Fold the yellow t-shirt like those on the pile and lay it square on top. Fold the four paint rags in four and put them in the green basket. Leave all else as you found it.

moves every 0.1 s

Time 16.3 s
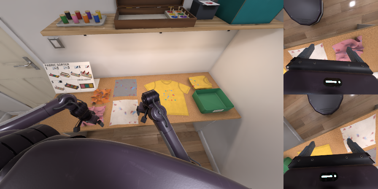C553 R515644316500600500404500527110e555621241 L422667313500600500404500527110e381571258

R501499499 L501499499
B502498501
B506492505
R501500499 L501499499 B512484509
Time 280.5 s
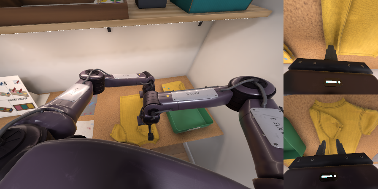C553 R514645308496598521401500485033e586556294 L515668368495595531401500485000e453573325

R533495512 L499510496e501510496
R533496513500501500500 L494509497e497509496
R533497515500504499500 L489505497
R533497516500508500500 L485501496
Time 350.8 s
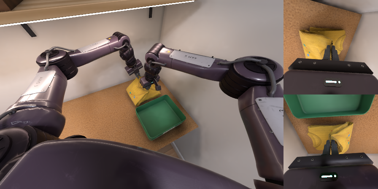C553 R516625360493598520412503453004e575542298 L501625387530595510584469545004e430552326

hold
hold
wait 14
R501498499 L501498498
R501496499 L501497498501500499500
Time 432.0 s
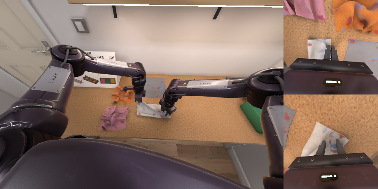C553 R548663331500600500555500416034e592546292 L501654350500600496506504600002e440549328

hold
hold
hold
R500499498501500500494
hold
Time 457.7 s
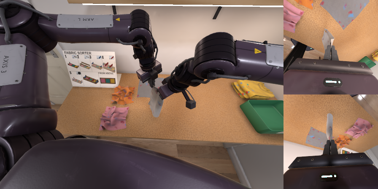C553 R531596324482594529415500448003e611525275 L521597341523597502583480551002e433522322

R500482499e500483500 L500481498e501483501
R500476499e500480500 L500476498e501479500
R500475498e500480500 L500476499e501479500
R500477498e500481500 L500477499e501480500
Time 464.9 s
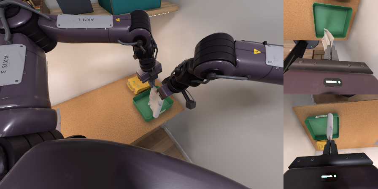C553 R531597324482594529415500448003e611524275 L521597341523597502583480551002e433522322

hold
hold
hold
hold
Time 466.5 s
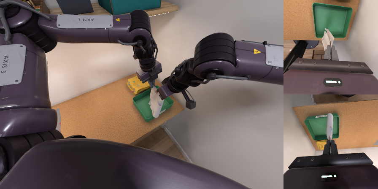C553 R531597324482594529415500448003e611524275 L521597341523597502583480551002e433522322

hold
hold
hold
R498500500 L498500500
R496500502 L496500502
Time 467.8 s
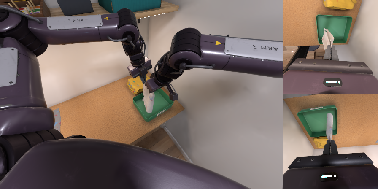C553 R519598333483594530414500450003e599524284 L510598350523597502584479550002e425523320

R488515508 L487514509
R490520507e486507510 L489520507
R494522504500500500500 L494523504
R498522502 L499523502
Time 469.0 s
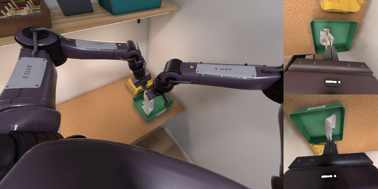C553 R522626341484594530413502450003e596537289 L513626358524597502584478549002e431535325

R518514509e505506498 L517514508
R518515509 L518514509
R518514509501500499500 L518513509501500499500
R518514509 L518514509
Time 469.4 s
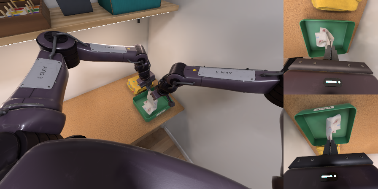C553 R529632345485594531414503450003e599540288 L519632362524597502584478549002e440539328

R517514508501500499500 L516514508
R516515507 L516514508501500499500
R515514508501501499500 L515515507
R515515508 L515515507501500499500
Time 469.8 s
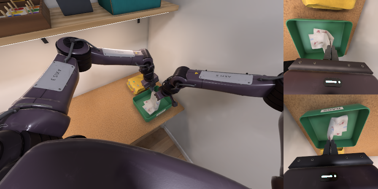C553 R537640350487594532413505450003e601543287 L527640367525597503584477549002e448544329

R515515508501500499500 L515515508
R515514508 L514515508501500499500
R514514507500500499500 L514513507
R512512506e497504502 L512511506501500499500
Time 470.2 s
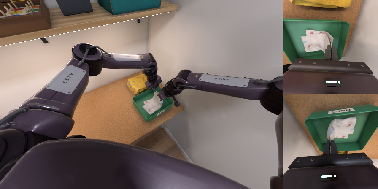C553 R544646354488594532414506450003e602547286 L534646370526596503584475549002e457549329

R509509505501500499500 L510509505
R508507503 L507507503501500499500
R505505502 L504504501
R503502500 L502503500
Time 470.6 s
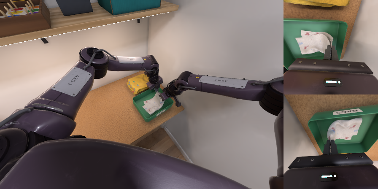C553 R547650356488594533414507450003e602548286 L537649372527596504583474549002e461552328

R501500499 L501501500
R500500499
hold
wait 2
R500499500
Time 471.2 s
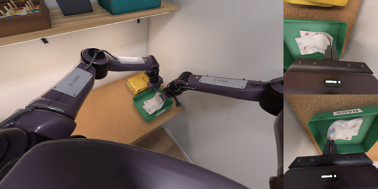C553 R547650356489594533414507450003e602548286 L537650372527596504583474549002e462552328

R501499500501500499500 L501499499500501499500
R503499501 L502500501
R504500502501500498500 L504500502501500499500
R506500503501500497500 L505500503502500498500
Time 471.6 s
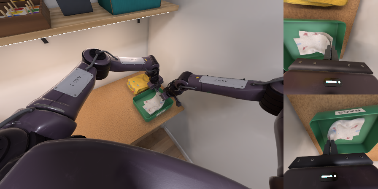C553 R548650356490594534414508450003e602548287 L538650373528596504584473548002e463553328

R507500504502500497500 L507500504502500498500
R508501505502500496500 L508500505501500498500
R509501505502500496500 L509501505501500497500
R508501505503500497500 L508501505502500497500
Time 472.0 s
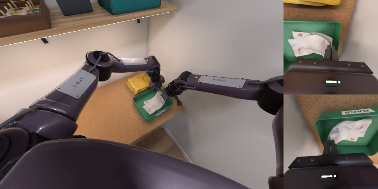C553 R552651359495593536414515450003e601548287 L542651376532595506582469548002e466554328

R507500504503500497500 L507500504502500498500
R506500503502500497500 L505500503502500498500
R505500503501500497500 L504500501
R503500501 L502499501
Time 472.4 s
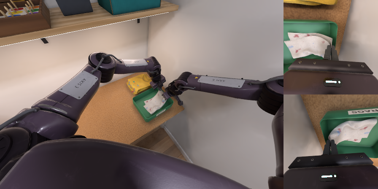C553 R555651361499592539415520451003e600548287 L545651378534594508582466547002e467556327

R501500500 L501499500500500499500
hold
hold
hold
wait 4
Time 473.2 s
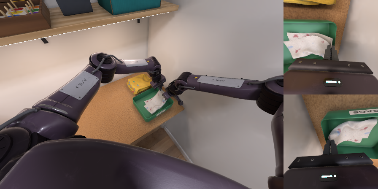C553 R555651361500592539415521451003e600548287 L546651378535593508581466547002e468556327

R498498498 L497498497
R496497496 L495498496500500501500
R493497494500500501500 L493497494499500502500
R491497492499500503500 L490496491499500503500
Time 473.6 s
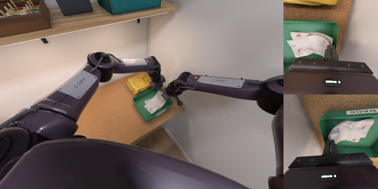C553 R553651360498592539415519451003e600548287 L544651376533594507582468547002e466555327

R488497490498500503500e498499502 L487496489498500503500
R484497487498500504500 L484497487497500504500
R481498486497500504500 L481498486497500505500
R481499486497500504500 L480499485497500505500e495493502
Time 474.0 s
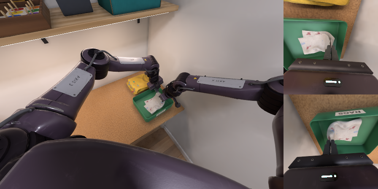C553 R547650355494593536414513451003e601548287 L537650372527596504584474548002e462552328

R480502486 L480502486497500504500
R481506485499500500500 L480506485497501503500
R480510486 L480510486498501502500
R481512488e487508507 L481513487498500502500
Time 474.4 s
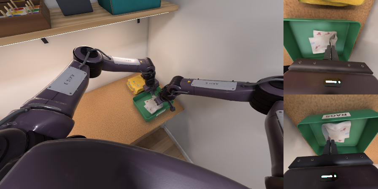C553 R538653349492594534414511450003e598550289 L528653366522597500585481549002e456551329

R483513488499500500500e486507507 L483514488498500502500
R486513489 L485513489498500502500
R488514490500500499500 L487514490498500501500
R489515491 L488515491
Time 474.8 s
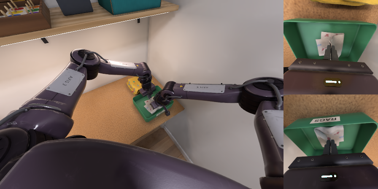C553 R532659345493594533414511450003e593554291 L522659362520598497585484550002e452554329

R489516492500500499500 L489516491499501501500
R490516492 L490516492
R492514494500500499500 L493514494499500501500
R494514495 L494513494
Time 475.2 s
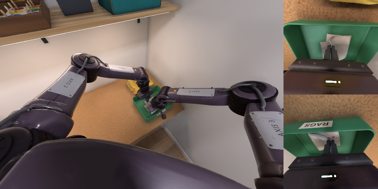C553 R527667342494594533414512450003e589559293 L518667359519598495586486550002e450557329

R495513495 L495513495499500501500
R496512495 L495512496
R497511496e491505502 L496511496
R498509497e491505502 L497509497500500501500
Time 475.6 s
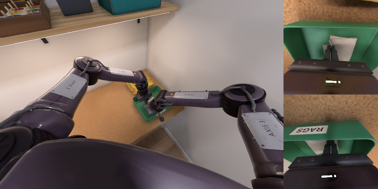C553 R526673341494594533414512450003e586563293 L516673358518598495586487550002e450561328

R498506498 L498507497
R499506498 L499505497
R500503499 L499503499
R500501498
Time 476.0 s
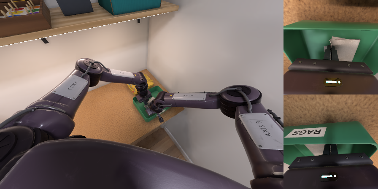C553 R525675341494594533414512450003e585564293 L515675357518598494586487550002e451562328

L500500499
R500500499
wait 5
L501499499
hold
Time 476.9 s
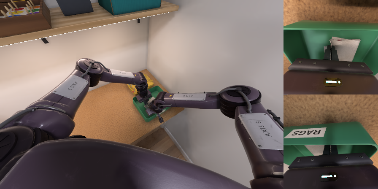C553 R525675341494594533414512450003e585565293 L515675357518598495586487550002e452562328

hold
hold
R500501499 L500501498
R499503498500500500519 L499502498500500500520
hold
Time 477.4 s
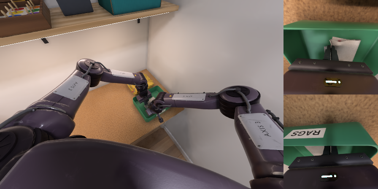C553 R525676341494594533414512450003e584565293 L515676357518598494586487550002e452563328

hold
R500498499 L499499498
hold
hold
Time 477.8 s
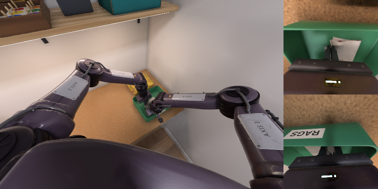C553 R525676340494594533414512450022e584565293 L515676357518598494586487550002e451563328

hold
hold
hold
hold
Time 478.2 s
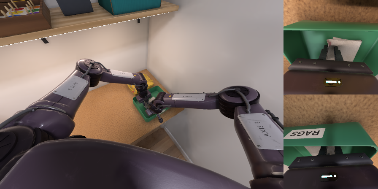C553 R525676340494594533414512450022e584565293 L515676357518598494586487550022e451563328

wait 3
R500498499 L500498499
R500497499 L500496499
R500495499 L500495499
R500492498 L500492498
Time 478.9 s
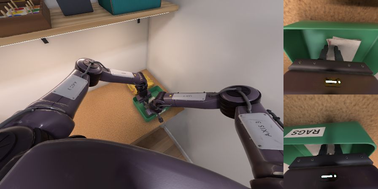C553 R525674340494594533414512450022e585565293 L515675357518598494586487550022e451562328

R500490498500500500503 L499489498
R500487498500500500503 L499486499
R499483498 L499484498500500500503
R499480498 L499480498e498487502
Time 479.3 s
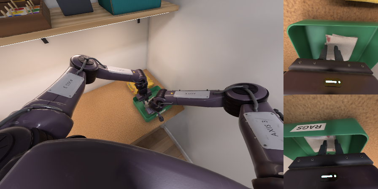C553 R524668340494594533414512450025e586562293 L515668357518598495586487550022e448559328

R500478496 L498477498
R500474494499500501500e506484500 L497474498501500499500
R500471493 L497471498
R501470492499500501500 L496471499500500499500
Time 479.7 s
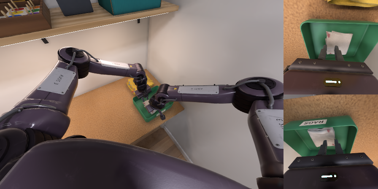C553 R524656338493595532414511450025e590555293 L513656357519598496586486550025e443551329

R501472491 L497472499500500499500
R501477492 L497476499
R501482494500500501500 L498481498500500499500
R501487496 L498487498
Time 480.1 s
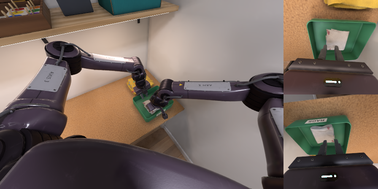C553 R525647335492595532414509450025e594550292 L512647357521598496585484550025e438546328

R500492497e500492501 L499492499
R500496498e499496501 L500496499
Re500501500
hold
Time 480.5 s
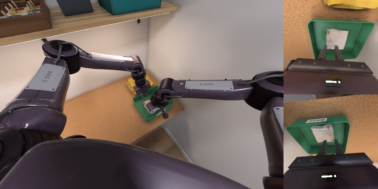C553 R524646335492595531414509450025e594548291 L512646357521598495585484550025e438545328

hold
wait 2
B498503503
B495510507
B491517513
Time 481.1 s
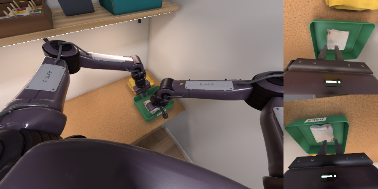C553 R524646335491595531414509450025e592548291 L511646356520598495585485550025e436545328

B486524518
B482530523
R497499498 B479536527
B477541531
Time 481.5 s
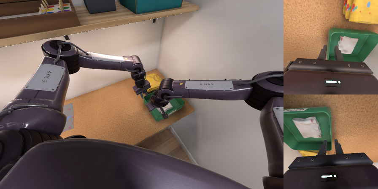C553 R524646335492595531414509450025e593548291 L511646356520598495585484550025e436545328

B474546535
B471550538
B468553541
B467556543
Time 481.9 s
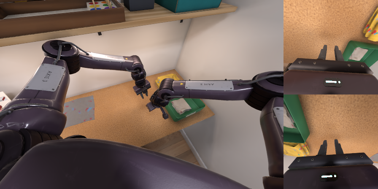C553 R524646334492595531414509450025e594548291 L512646356520598495585484550025e437545327

L499498498501500500500 B466558545
B465559546
B464559546
B464559545
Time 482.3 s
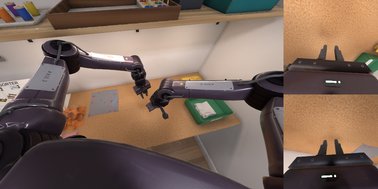C553 R525646334492595531414509450025e594548291 L512646356521598496585484550025e437545327

B465558545
B467556543
B469553541
B471550539
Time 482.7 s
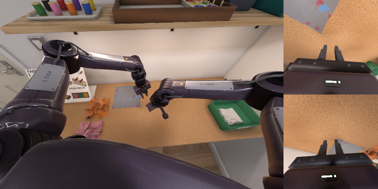C553 R525646335492595531414509450025e595548291 L512646357521598496585484549025e438545328

B473546536
B476541532
B479536527
B482531523
